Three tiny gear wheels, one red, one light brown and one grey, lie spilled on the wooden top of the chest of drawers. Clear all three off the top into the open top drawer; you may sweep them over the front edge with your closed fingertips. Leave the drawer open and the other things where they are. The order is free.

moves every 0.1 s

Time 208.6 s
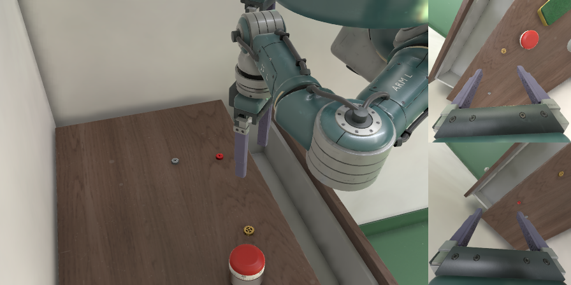C541 R519615459500600500452500412080e563567491 L512629390500600500452500412080e532577339

L500500500500500500460
R500500502 L497505507500499500460
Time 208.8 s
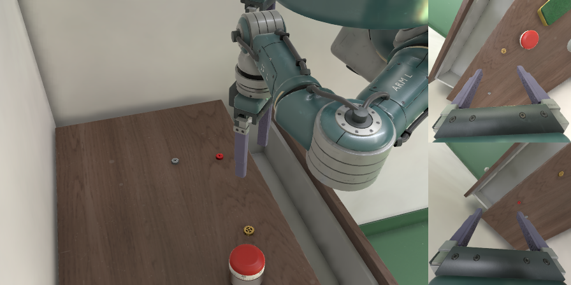C541 R519615459500600500452500412080e563567491 L512629390500600500452500412080e532577339

R501500506 L492513519500497501460
R502500510e504495509 L486523534501495502500
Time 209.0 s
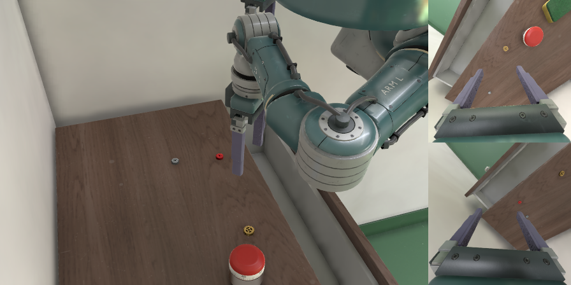C541 R519615460500600500452500412080e563567492 L510632395500600500454500411072e529580342

R503500513e506492512 L481530546502494503460
R503500516e506496513 L478534553502493504460
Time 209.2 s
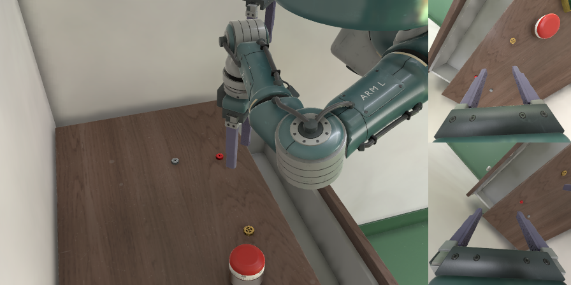C541 R520615463500600500452500412080e564565495 L506639405498600501458500409054e525587350

R503500517 L476536556501492505460
R503500516 L476537556501492505462
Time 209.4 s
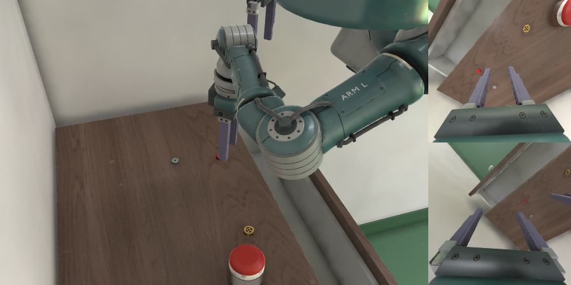C541 R521615467500600500452500412080e565565497 L501646416495600501464499407036e521594360

R503500516 L477538554502492504500
R503500515 L478539551502492504500
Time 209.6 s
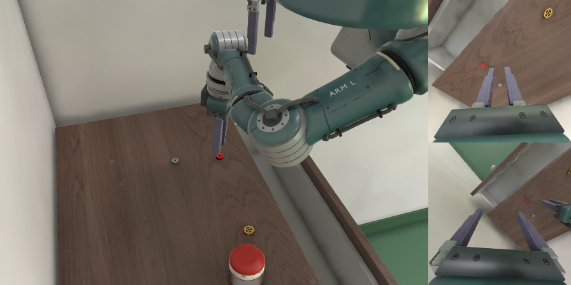C541 R521615470500600500452500412080e566565500 L497654427494600502469499405018e519599371

R502500514 L480539545502493505500
R502500512 L484536535502495504500
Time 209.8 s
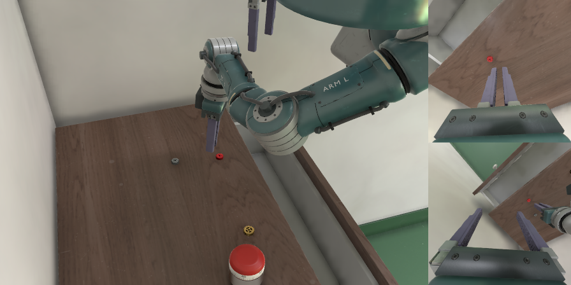C541 R522615473500600500452500412080e567565501 L493662436491600502473499404011e520602381

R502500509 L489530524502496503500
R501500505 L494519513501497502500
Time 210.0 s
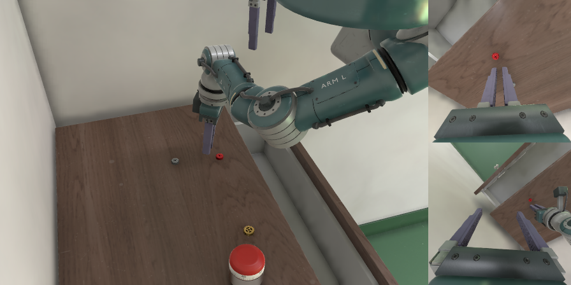C541 R522615474500600500452500412080e568565503 L491667440490599502476500403011e521604387

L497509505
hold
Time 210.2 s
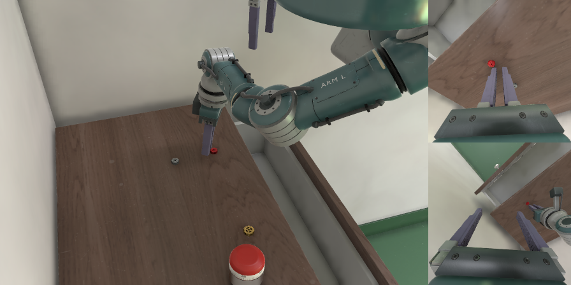C541 R522615475500600500452500412080e568566503 L491669441489599502477500403011e522604389

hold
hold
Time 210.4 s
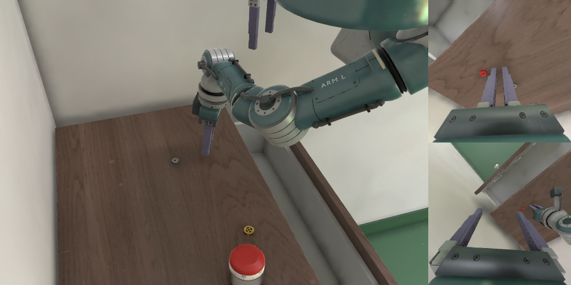C541 R522615475500600500452500412080e568566503 L491669441489599503477500403011e522604389

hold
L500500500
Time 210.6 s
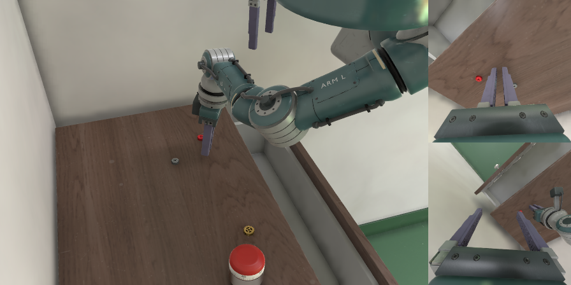C541 R522615474500600500452500412080e568566503 L491669441489599503477500403011e522605389

hold
L498497505501502501500
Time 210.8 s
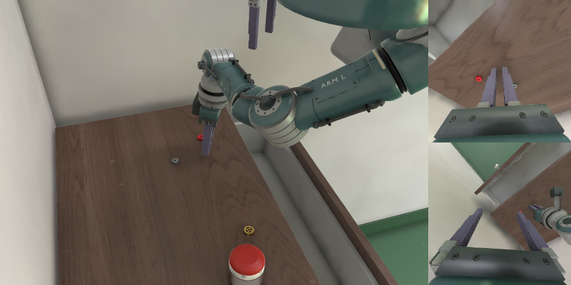C541 R522615474500600500452500412080e568566503 L491669441489599503476500403011e522605389

L491489518501509503500
L484486530502515505500
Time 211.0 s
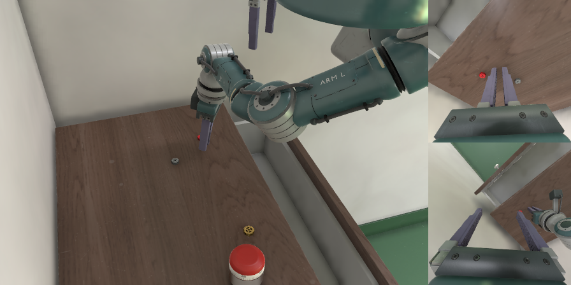C541 R522615474500600500452500412080e568566503 L489666445486599505469500405011e521604391

L482498536502518506500
L484510531502516505500
